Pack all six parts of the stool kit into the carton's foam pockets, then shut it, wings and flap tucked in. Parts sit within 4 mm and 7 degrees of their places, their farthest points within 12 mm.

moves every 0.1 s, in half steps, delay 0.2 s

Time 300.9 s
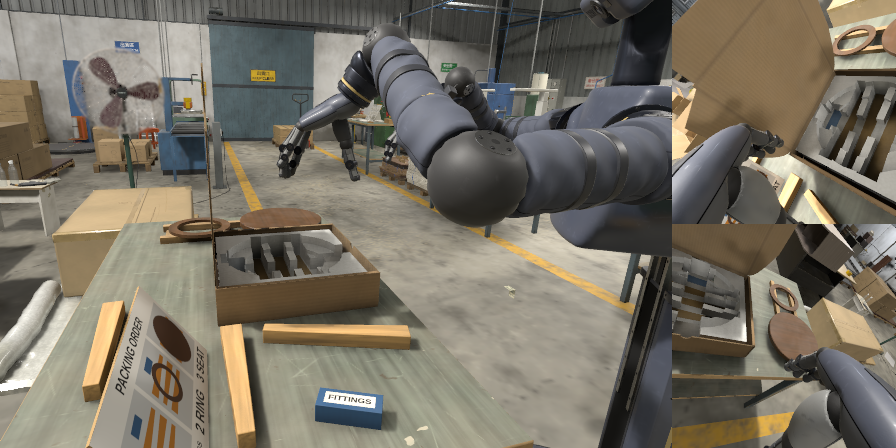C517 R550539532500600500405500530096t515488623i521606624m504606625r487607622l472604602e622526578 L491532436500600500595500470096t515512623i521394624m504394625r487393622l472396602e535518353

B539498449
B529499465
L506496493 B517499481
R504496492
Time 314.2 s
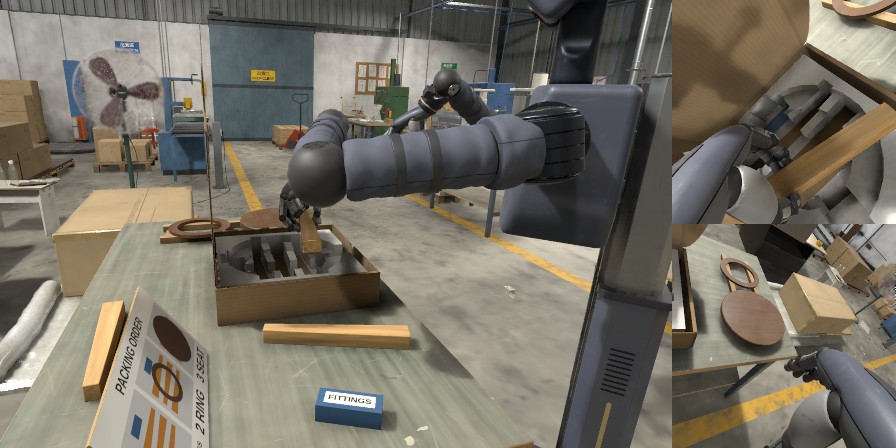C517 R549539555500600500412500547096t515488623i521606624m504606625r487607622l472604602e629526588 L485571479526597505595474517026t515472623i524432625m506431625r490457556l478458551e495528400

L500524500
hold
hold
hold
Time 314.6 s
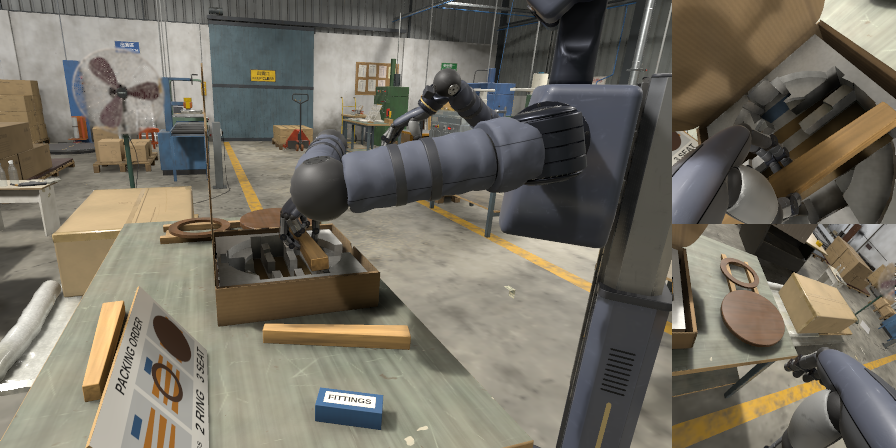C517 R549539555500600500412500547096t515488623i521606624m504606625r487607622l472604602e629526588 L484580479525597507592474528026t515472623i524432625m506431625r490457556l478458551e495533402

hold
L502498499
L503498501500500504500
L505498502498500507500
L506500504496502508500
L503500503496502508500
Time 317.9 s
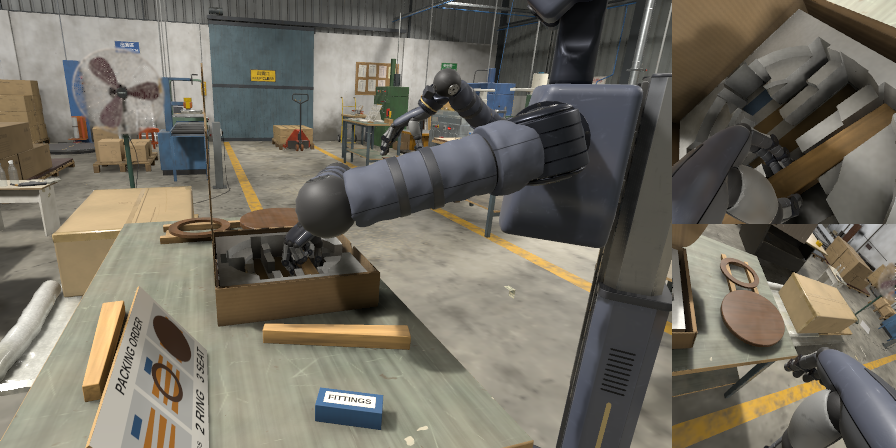C517 R549539555500600500412500547096t515488623i521606624m504606625r487607622l472604602e629526588 L485597479518598505594481527028t515474624i524432625m506431625r490457556l478458551e497539403

Lt500504500i500496500m500496500
hold
Lt500503500m500499500r500502503l501502502
L502496499t500502500r500501503l500501503
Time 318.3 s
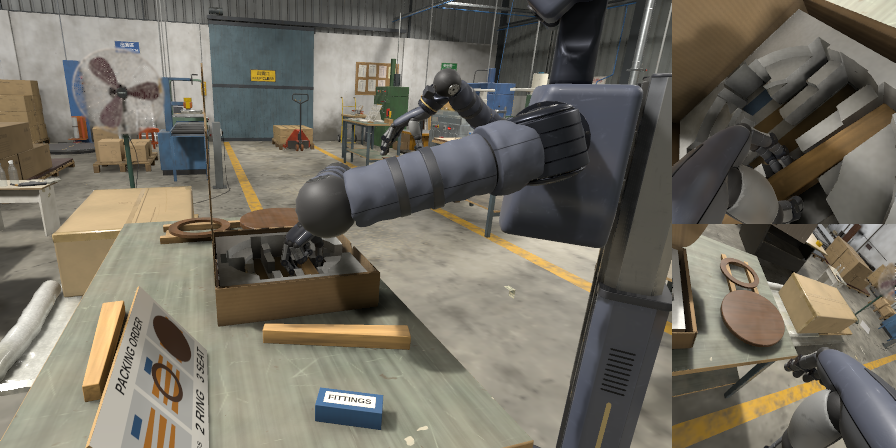C517 R549539555500600500412500547096t515488623i521606624m504606625r487607622l472604602e629526588 L485597479518598505594481527035t515478624i524428625m506427625r490457556l478458551e497539403

L500478500r500502507l501502506
L500456500t500501500m500500501r500500504l500501504
L500442500r500501503
L499436498m500499500r500500502l500500502
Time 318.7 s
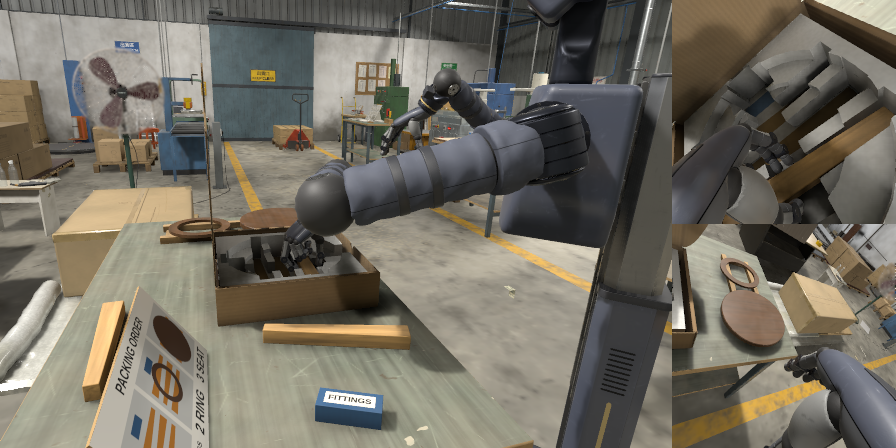C517 R549539555500600500412500547096t515488623i521606624m504606625r487607622l472604602e629526588 L485592480518598505594481527038t515480624i524426625m506427625r490459562l479460556e497538403

L501446491e493470494
L500458483500498500500r500500502
L502464459r500500502l501500501
L501464434503500501500
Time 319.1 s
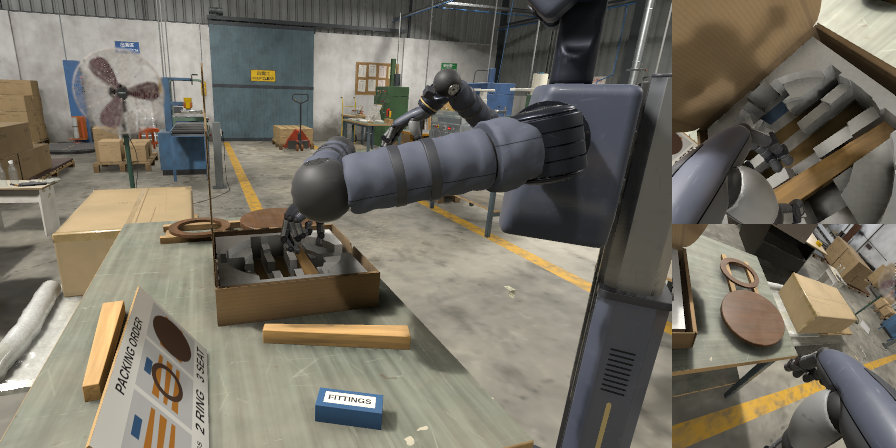C517 R549539555500600500412500547096t515488623i521606624m504606625r487607622l472604602e629526588 L485581478518598505594481527039t515480624i524426625m506426625r490459564l478461558e495532401

L497460413504500500500r500501501l500500501
L497456405503498501500
L494456404503498501500
L490456405e533470400
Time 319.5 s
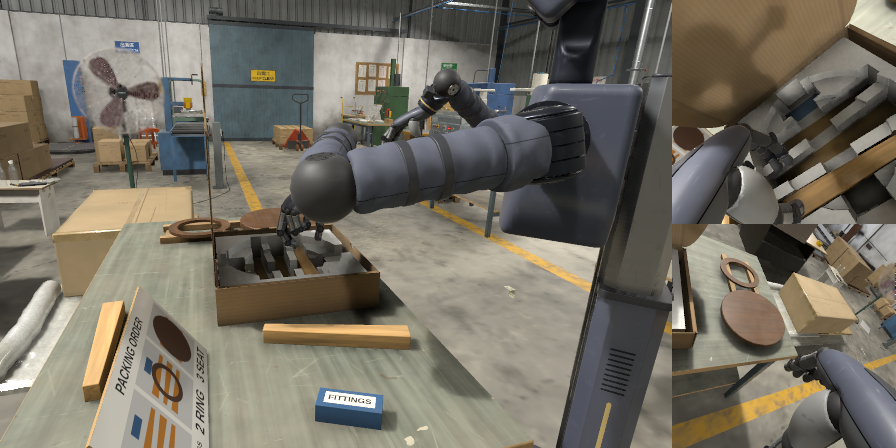C517 R549539555500600500412500547096t515488623i521606624m504606625r487607622l472604602e629526588 L485573463517598507594481527039t515480624i524426625m506426625r490459566l479461559e497529389

L486454405503500501500e542466401
L484454406504498500500e550468405
L479456405
L474454407503498501500
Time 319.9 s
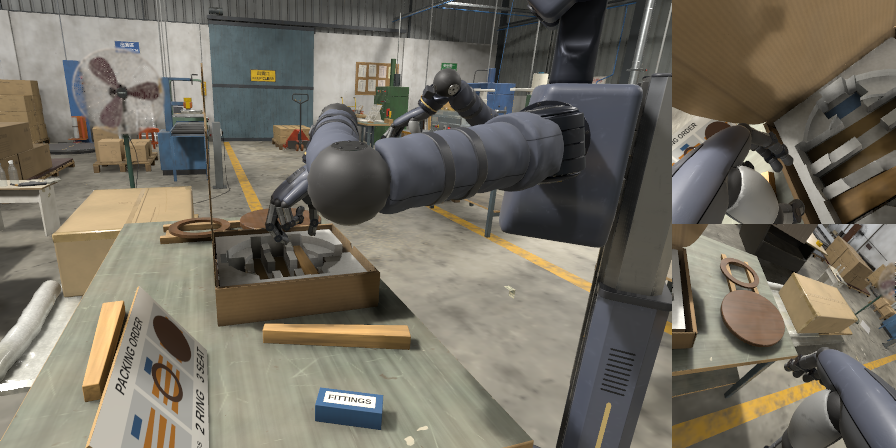C517 R549539555500600500412500547096t515488623i521606624m504606625r487607622l472604602e629525588 L482562440516598510594482528039t515480624i524426625m506426625r490460566l478461559e507521362

L468454409503498503500
L463454411505498502500
L454456417
L445458422504498500500
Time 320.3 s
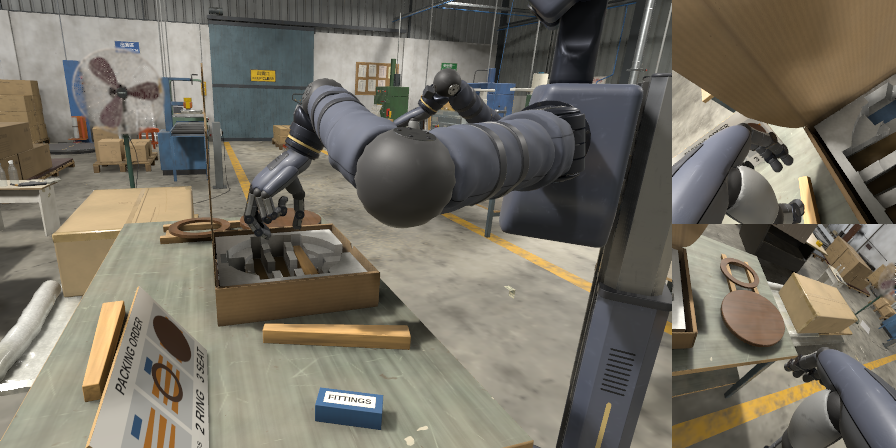C517 R549539555500600500412500547096t515488623i521606624m504606625r487607622l472604602e629525588 L476553422515598513594482529039t515480624i524426625m506426625r490460566l478461559e516518350

L436464432505498502500
L430470443506498504500
L417478454
L406486465503498503500
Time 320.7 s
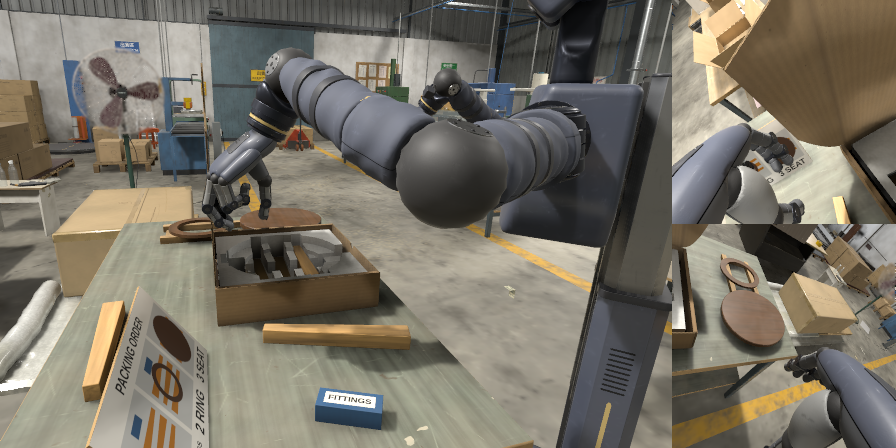C517 R549539555500600500412500547096t515488623i521606624m504606625r487607622l472604602e629525588 L463545407514598517594482529039t515480624i524426625m506426625r490460566l478461559e525515342

L401498481505498502500
L400510495505496502500
L402524507504498505500e453506545
L406534512504498505500e454504549
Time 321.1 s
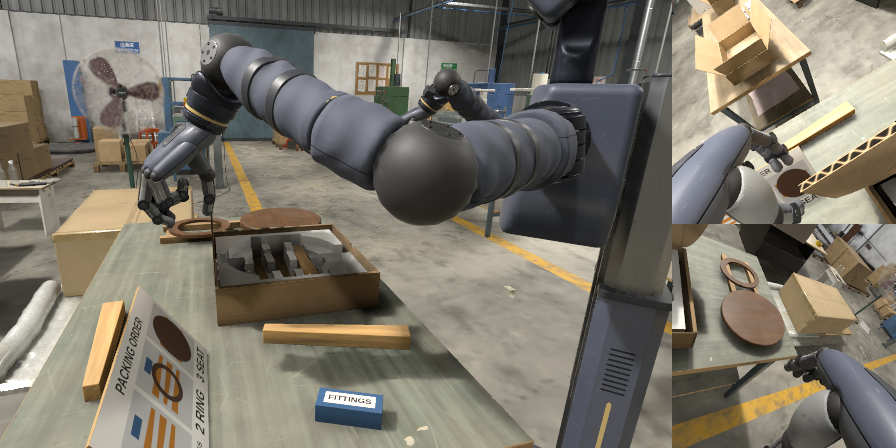C517 R549539555500600500412500547096t515488623i521606624m504606625r487607622l472604602e629525588 L440543400512597521594481530039t515480624i524426625m506426625r490460566l478461559e517516348

L410544517
L414558521501498504500
L420572521501498504500
L428578518
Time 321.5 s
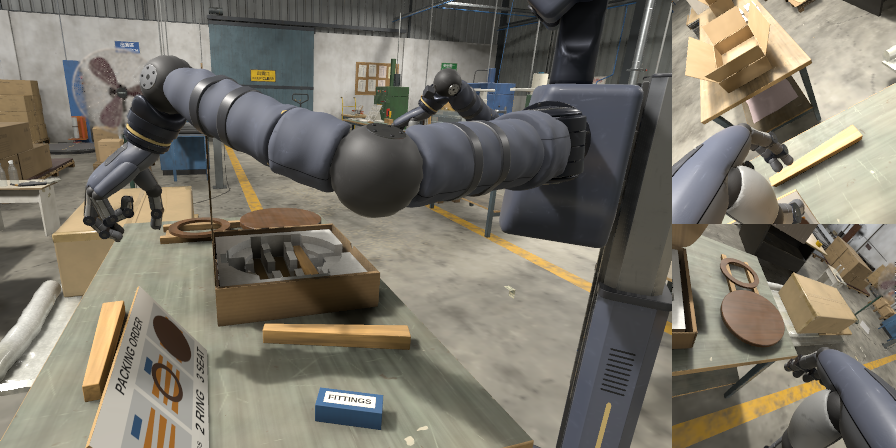C517 R549539555500600500412500547096t515488623i521606624m504606625r487607622l472604602e629526588 L420552403510597524594482530039t515480624i524426625m506426625r490460566l478461559e508519360

L442588515501498502500
L451594512
L464598507501500502500
L479596506
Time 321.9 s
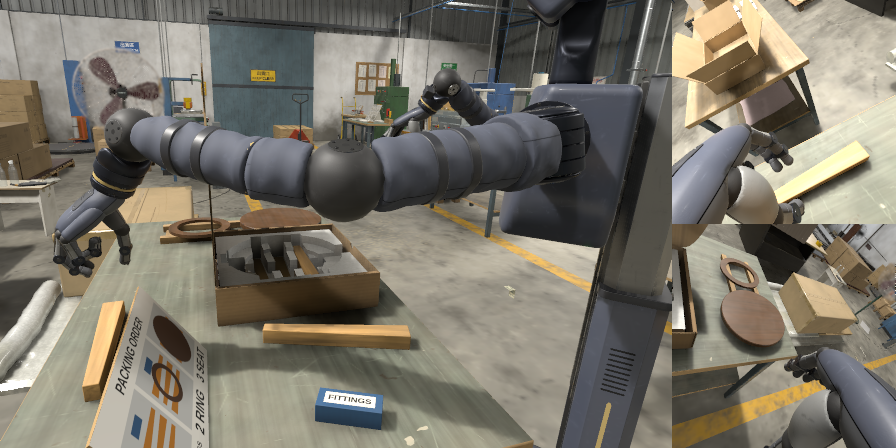C517 R549539555500600500412500547096t515488623i521606624m504606625r487607622l472604602e629526588 L408568406510596525594483531039t515480624i524426625m506426625r490460566l478461559e502523370

L491580504
L496556501
L498528501
L501508502
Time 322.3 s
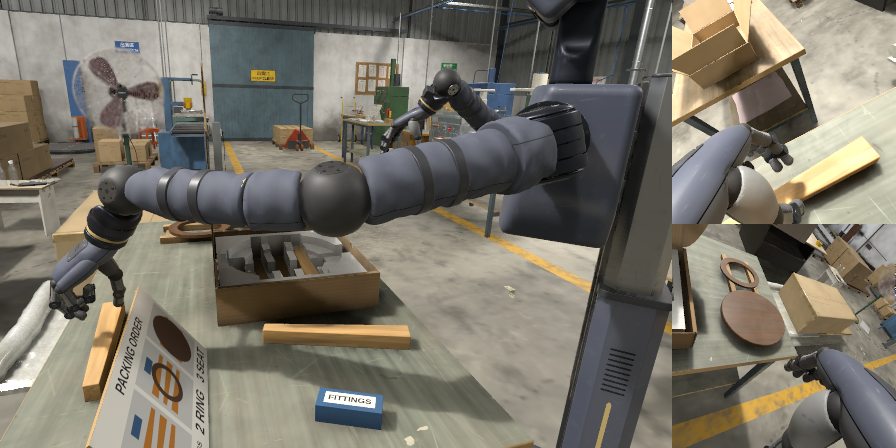C517 R549539555500600500412500547096t515488623i521606624m504606625r487607622l472604602e629526588 L404587406510596525594483530039t515480624i524426625m506426625r490460566l478461559e500531379

hold
hold
L500514500t500505500i499495500m500496500e497500503
L500528500e498504505
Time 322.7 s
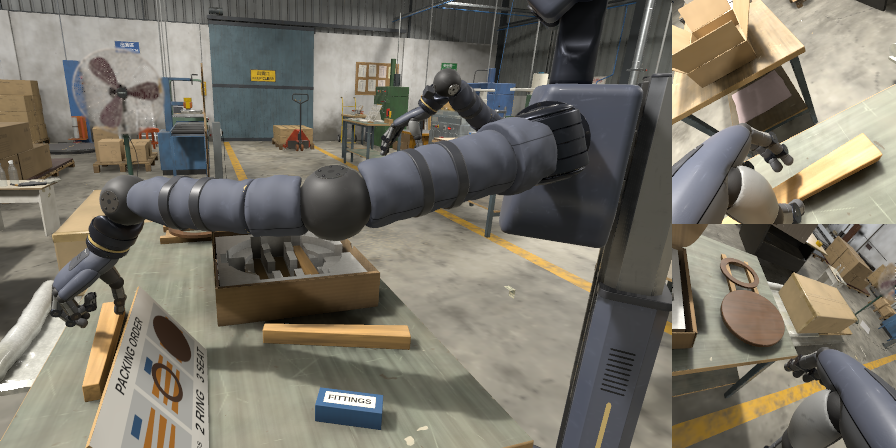C517 R549539555500600500412500547096t515488623i521606624m504606625r487607622l472604602e629526588 L404588406509596525594483530039t515480624i524426625m506426625r490460566l478461559e500532379

L501536502
L501540502
L500536500
L500528500
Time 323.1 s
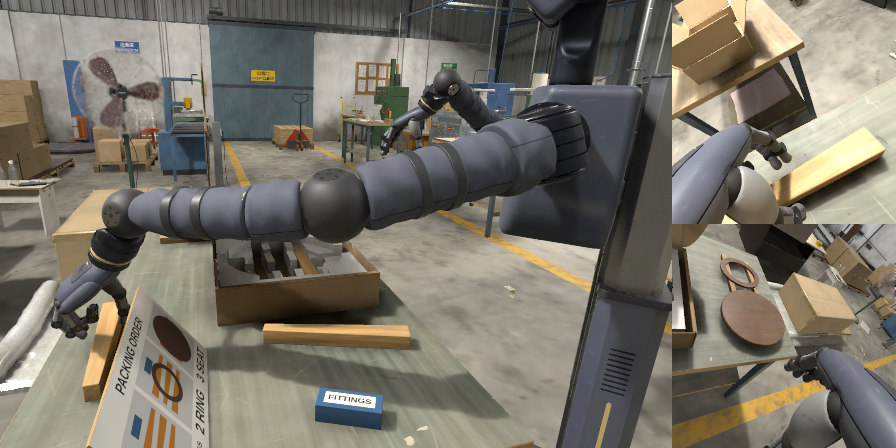C517 R549539555500600500412500547096t515488623i521606624m504606625r487607622l472604602e629526588 L404594407509596525594483531048t515485624i523422625m506422625r490460566l478461559e500533380

L500516500
hold
hold
hold
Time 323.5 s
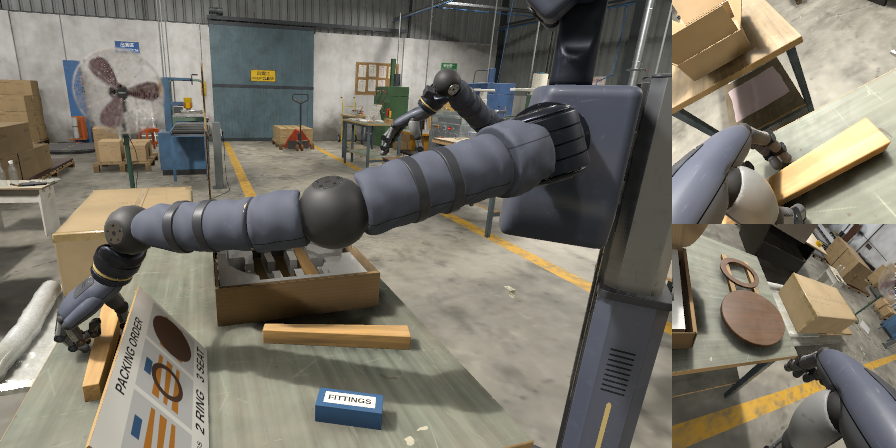C517 R549539555500600500412500547096t515488623i521606624m504606625r487607622l472604602e629526588 L404600407509596525594483530048t515485624i523422625m506422625r490460566l478461559e500536382

hold
L500500500t500495500i500504500m500504500
Lt500487500i500512500m500512500
L500502500t500487500
Lt500497500i500501500m500501500
Lt501487497i500506498m500505498r500500498l501500499
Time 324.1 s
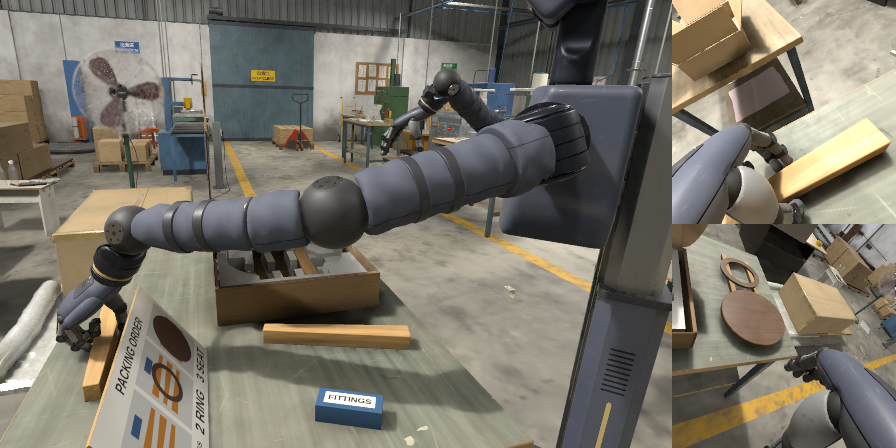C517 R549539555500600500412500547096t515488623i521606624m504606625r487607622l472604602e629526588 L404600407509596525594483531033t515477624i523429626m506429625r490460566l478461559e500536382

Lt502475492i499512497m499511496r500500497l501500497
L500496500t503468488i498516495m499515494
L500476500r500500497
L502452499t504469488i498517495m500515494r500500497l500500498
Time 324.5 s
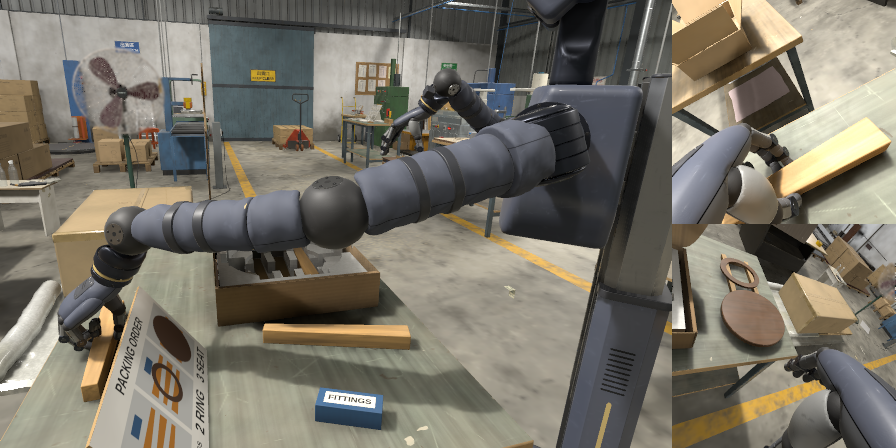C517 R549539555500600500412500547096t515488623i521606624m504606625r487607622l472604602e629526588 L404600407509596525594483530026t515473624i524431625m506432625r490460564l479460557e500536382

L505424496t504470488l501500498
L511404494t503471489m500515495r500500497l501499498
L517394487t503473490i499515496m499514495l500499498
L523396483t503475491i499514496m499513495r500499497l500500498e515456454
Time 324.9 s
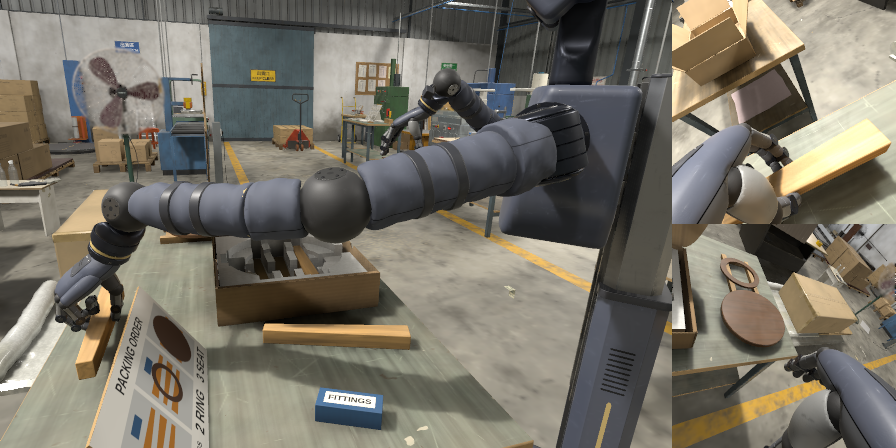C517 R549539555500600500412500547096t515488623i521606624m504606625r487607622l472604602e629526588 L404588406509596525594483531025t515472624i523432625m507432624r490460561l479460555e500533379

L533400475t503477493i498513497m499512496l500500498
L543404467t502479493i498512497m499511496l500499498
L554412461t502480494r499499499
L560420456t502481494i499511497m500510496
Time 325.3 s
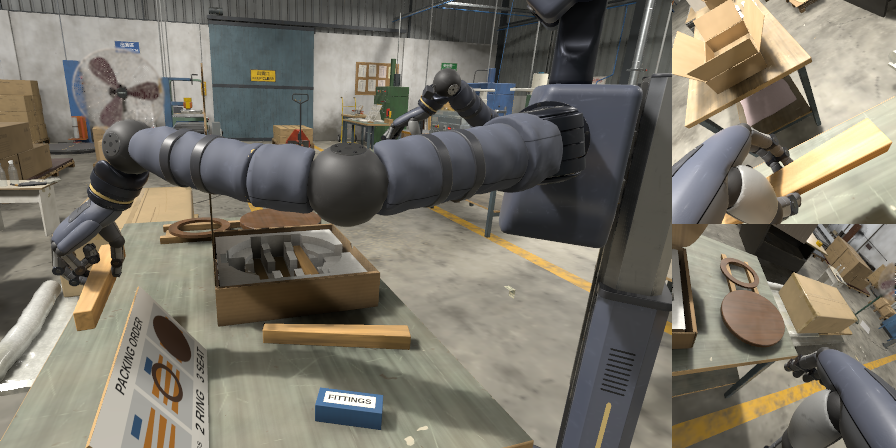C517 R549539555500600500412500547096t515488623i521606624m504606625r487607622l472604602e629526588 L411563401509596525594484531025t515472624i523431625m506432625r491459557l479459552e505522365

L567430451t502482495m500509497r499499499l500499499
L574442447r500499499
L580452445t502481494m499510497r500498499
L585460442
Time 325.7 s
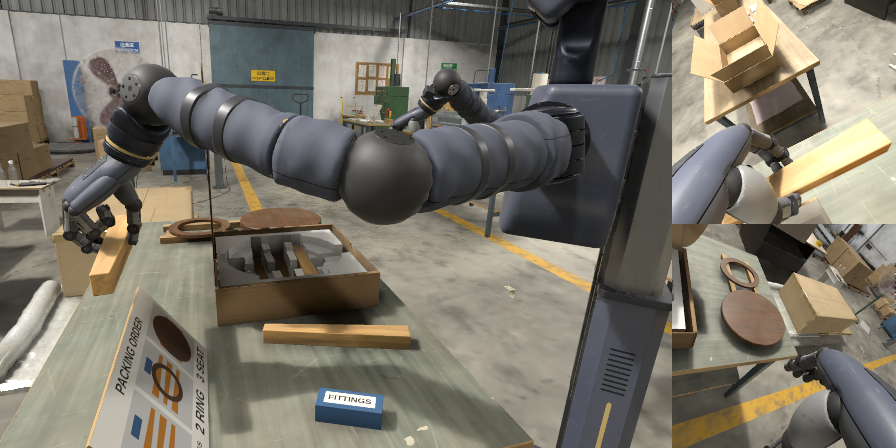C517 R549539555500600500412500547096t515488623i521606624m504606625r487607622l472604602e629526588 L426548390508597525594484531026t515473624i524432625m506432625r490458556l478458551e515518351

L590472443
L593484446501502497500t502479494i499512497m500510496
L595494452
L598506459500502500500e598486448
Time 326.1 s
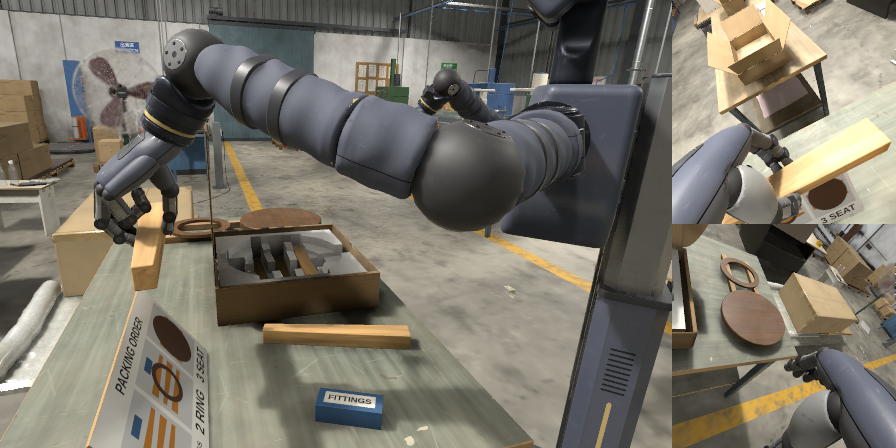C517 R549539555500600500412500547096t515488623i521606624m504606625r487607622l472604602e629526588 L442542379509597525594484531026t515473624i524432625m506432625r490457556l478458551e528515340

L596522477500504500500e598490459
L590534501
L572546533501502497500
L554548563501502497500t502481494i498511497
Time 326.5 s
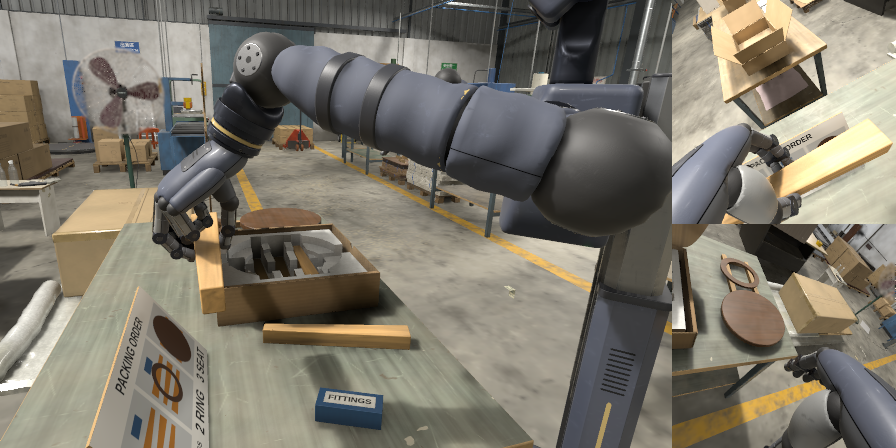C517 R549539555500600500412500547096t515488623i521606624m504606625r487607622l472604602e629526588 L466546373509597525594484529026t515473624i524432625m506432625r490457556l478458551e553511327

L532548584
L517544596500502500500
L508538602500502500500
L502532602500502500500
